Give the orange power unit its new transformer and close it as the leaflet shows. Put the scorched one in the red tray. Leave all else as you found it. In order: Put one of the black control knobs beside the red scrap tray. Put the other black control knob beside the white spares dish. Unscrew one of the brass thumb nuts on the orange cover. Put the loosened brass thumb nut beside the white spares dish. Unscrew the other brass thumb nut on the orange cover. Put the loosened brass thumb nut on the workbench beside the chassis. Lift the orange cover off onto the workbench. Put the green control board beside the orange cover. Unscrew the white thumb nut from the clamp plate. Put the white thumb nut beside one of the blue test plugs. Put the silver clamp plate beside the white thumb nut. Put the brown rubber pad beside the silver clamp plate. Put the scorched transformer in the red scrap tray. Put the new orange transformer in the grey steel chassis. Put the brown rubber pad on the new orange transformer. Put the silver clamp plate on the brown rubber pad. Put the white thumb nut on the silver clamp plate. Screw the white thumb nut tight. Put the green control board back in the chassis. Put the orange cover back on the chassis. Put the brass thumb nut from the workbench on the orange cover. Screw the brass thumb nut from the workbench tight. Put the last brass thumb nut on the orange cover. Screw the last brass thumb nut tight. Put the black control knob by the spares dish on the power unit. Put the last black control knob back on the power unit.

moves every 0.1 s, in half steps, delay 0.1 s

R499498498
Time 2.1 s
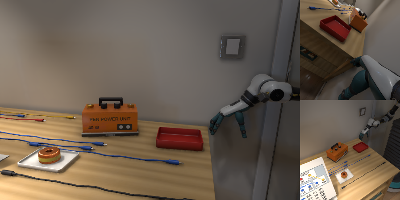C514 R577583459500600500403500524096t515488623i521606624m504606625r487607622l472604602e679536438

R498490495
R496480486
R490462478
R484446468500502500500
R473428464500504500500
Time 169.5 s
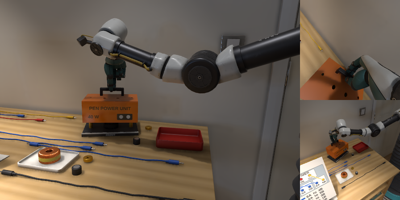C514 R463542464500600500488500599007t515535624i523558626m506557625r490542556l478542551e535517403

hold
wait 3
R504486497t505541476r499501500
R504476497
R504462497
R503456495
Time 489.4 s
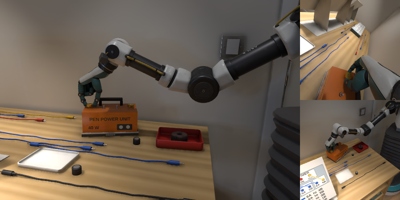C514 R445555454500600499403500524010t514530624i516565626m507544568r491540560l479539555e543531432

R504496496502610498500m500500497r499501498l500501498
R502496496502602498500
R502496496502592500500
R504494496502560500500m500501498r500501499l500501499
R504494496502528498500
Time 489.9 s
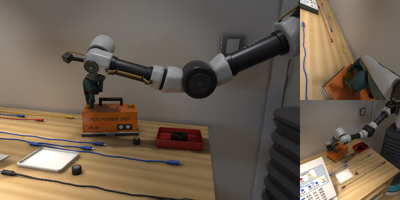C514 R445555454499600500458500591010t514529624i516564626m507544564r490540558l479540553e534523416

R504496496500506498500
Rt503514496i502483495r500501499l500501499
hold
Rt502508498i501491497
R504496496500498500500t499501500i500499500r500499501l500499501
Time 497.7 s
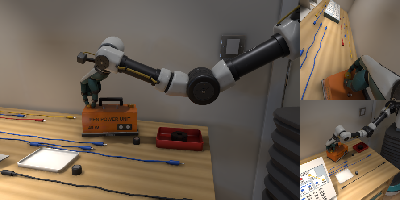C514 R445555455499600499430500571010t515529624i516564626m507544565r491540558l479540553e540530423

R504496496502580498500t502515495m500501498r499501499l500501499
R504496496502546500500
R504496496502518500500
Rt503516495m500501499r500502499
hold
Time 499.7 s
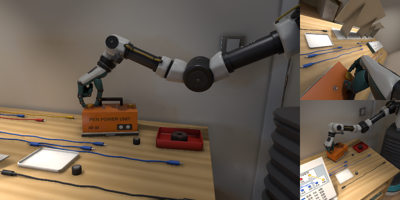C514 R445555454500600500408500460016t515525624i515569626m506543572r490540563l479538556e540523438

R506492500500464500500m500500502r500500502l500500502
R506494498
Rl500500501
Rl500501501
hold
hold
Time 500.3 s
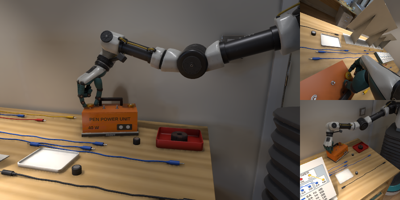C514 R445555455500600500419500441015t515526624i515569626m506543574r490540566l478539559e535513438

R504496498500502500500t499508500i500494500
R504496498500504500500t499510500
R504496498500506500500t500504500
R504496498500510500500t501502499i501493498
R504498498500532500500t501508497i502487496m500500498r500500498l501500498
R504496498500558500500t502515495i503482494m500500497r500500497
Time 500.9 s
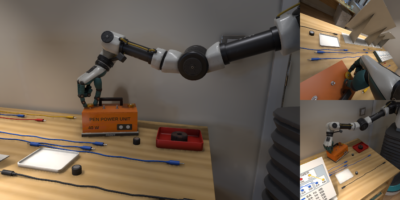C514 R445555455500600500417500445011t515529625i515567626m506543574r490540566l478539560e536514439

R506496498500578502500t502516495m500500497l501500497
R506496498500592502500m500500497r500500497
R504496496500604500500m500500497r500500497l501500498
R504496496500610500500t503514496m500500497r500500497l500500498
R502496496500612500500m500500497r500500497l500500498
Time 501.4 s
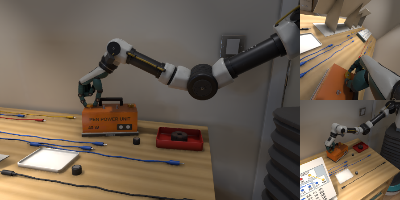C514 R445555455500600500400500507009t514530624i516565626m506543569r490540561l479539556e543530435

R502498496500614500500
R502496496500610498500m500500497r500501497l500501498
R502496496502600498500
R502496496502590498500
R502496496502562500500m500501498r499501499l500501499
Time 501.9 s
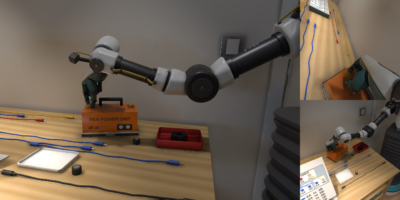C514 R445555455499600499444500583010t515529624i516565625m507543565r491541557l479540553e536527419

hold
hold
Ri502485495m500501499r500502499l500501499
hold
Rt502509498i501491498r500501500
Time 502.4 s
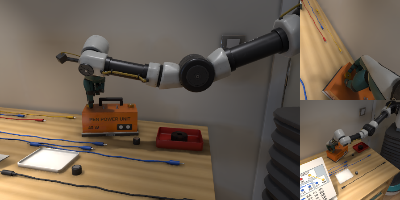C514 R445555454499600500468500595010t514529624i516565625m507545563r490543556l478542551e532520415

R502496496500498500500t500501500i500499500m500499501r500499500l500499501
R502496496500482500500t500498500i500502500
R502496496500450500500t500497500i500502500r500499500
R504498498500420500500
R504496500500400500500
R504494500500390500500
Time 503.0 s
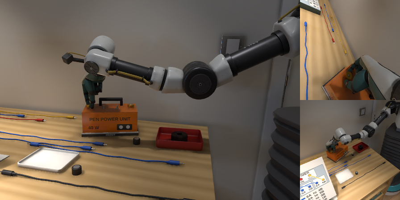C514 R445555454500600500442500582015t514526624i515568626m507544563r490542556l478541552e536527418

R502494500500386500500
R502494500500386502500
R502496500500388502500
R504494500498396502500m500500502r500499502l501500502
R504492500498410500500t501499500m500500506r500497503l501498503
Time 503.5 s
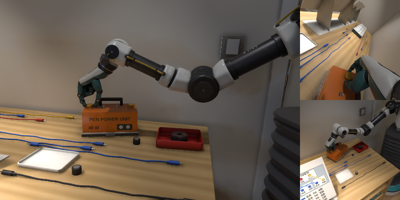C514 R445556454500600501400500502015t514526624i515568626m507544563r490542556l478541552e543530434

R504494500498424500500m500500506r500499506l501498503
R504494500498432500500m500501504r500500504l501498503
R504494500498454500500m500500502r500500503l500500502
R504492500500478500500m500500502r500500502l500500502
Rr500500502
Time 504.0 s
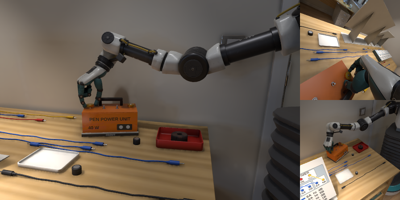C514 R445555455500600500418500443016t515525624i515568626m507544570r490540562l479539556e536514439

Rm499500502r500500502l501500502
Rt499500500r500500502
Rm500500502
Rl500500501
R506496498m500500501
hold
Rt498499500
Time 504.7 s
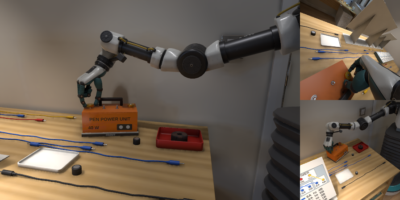C514 R445555455500600500419500442015t516526624i515568626m506544573r490540566l479539559e535513438

hold
hold
R504496500500502502500t500504501i500494500m500500501
R504496500500504502500t500504500
R506496498500506500500t500505500i500499499
R506496498500510500500t500501500i500497499
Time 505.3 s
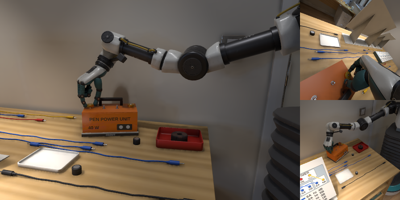C514 R445555455499600500418500443011t515529625i515567626m506544574r490540566l479539559e536514439

R504496498500532500500t501506498i501489497m500500499
R504496498500558500500t501512497i502482496m500500497r500500498l500500498
R504496496500582500500t502516495i503479494r500500497l501500497
R504496498500596500500m500500497r500500497
R504498496500606500500m500500497r500500497l501501497
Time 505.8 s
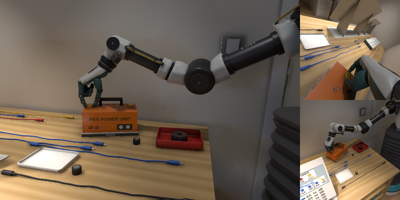C514 R445555455500600500402500482009t515530624i516565626m506544571r490540563l479539557e541525438

R504498496500610500500m500500497r500500497
R504498496500614500500i502481494m500500497r500500497l500500498
R504498496500612500500m500500497r500500497l500500498
R502496496502608498500
R502498496502600498500m500500497r500501498l500501498
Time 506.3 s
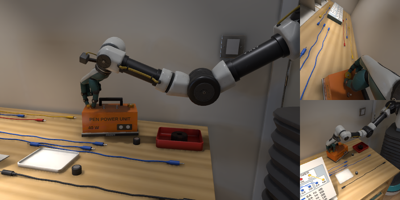C514 R445555455499600499426500567009t515530624i515565626m506544567r491540559l479539553e540531424

R502496496502588498500
R504496496502556500500
R504496498500526500500m500501498r499501499l500501499
R504496498500506500500
hold
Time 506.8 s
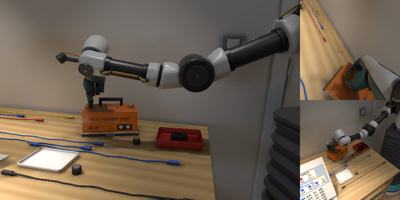C514 R445555454499600500469500595010t515530624i515564626m506545563r490541557l479541552e532520415

Rt501516495r500501499l500501499
R504496498500498500500t500508498i501491498
R504496498500496500500t501500500i500499500r500500501l500499500
R504496498500478500500t500498500i500502500r500499501l500499501
R502498498500446500500t500496500i500504500
R502498498500416500500t500496500
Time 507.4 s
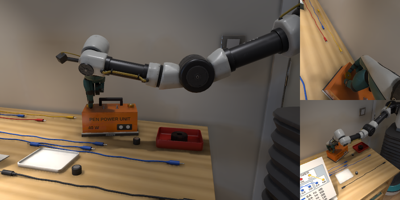C514 R445555454500600500464500593013t515528625i515567626m506545563r490541557l478541551e533521415

R504496500500398500500t500498500
R504494500500390502500m500499504r500500502l501500501
R504494500500386502500i500500499m500498507r500499506l501499503
R502494498500386502500i500499499m500498507
R502492498498388500500m500498504r500500503l501498503
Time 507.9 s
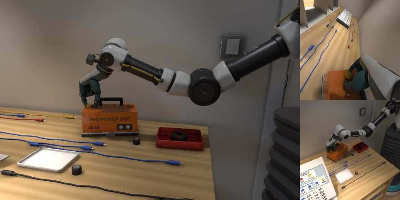C514 R445556454500600501407500538016t515525624i515569626m507544567r490540560l478541553e542532429

R502494498498396500500m500500502r500500502l501498503
R502492500498410502500m500500502r500500502
R504494500498422502500r500500502
R504492500498432500500m500501502l500500501
R504494498498458500500r500500501
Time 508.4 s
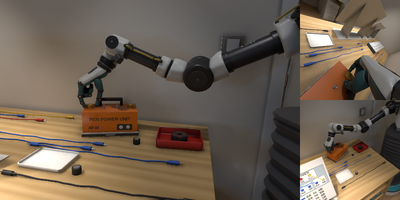C514 R445556455500600501409500458015t515525624i515569625m507542572r490540565l479538557e539521439

Rm500501502l500501501
hold
Rl500501501
Rt500501500l500500501
Rt500505500i501490500l500500501
R504496498502504500500
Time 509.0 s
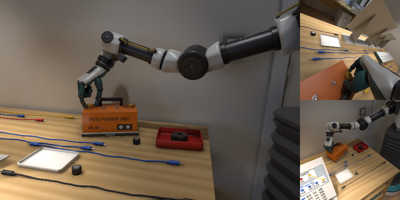C514 R445555455500600500419500442016t515526624i515569625m507543574r490540566l479539559e536514439

Rt500505500i500501500
R506496500500506500500t500502500i501495499
R506496500500524500500t500508498i501489497m500500499r500501499l500500499
R504496498500552500500t501512496i502482495m500500497r500500497l501500497
R504498498500576500500t502515495i503480494
